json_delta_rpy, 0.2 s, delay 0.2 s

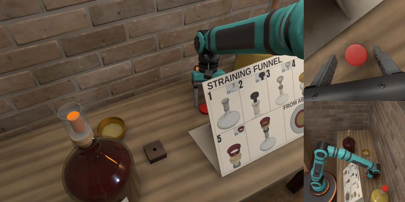R 617 -155 46, -32 20 -93, 53 85 0, 72. Camera 236 294 619, 63 -34 -70, -54 -84 -7

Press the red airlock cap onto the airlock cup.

{"arm": {"position": {"x": 0.4, "y": -0.2, "z": -2.6}}}
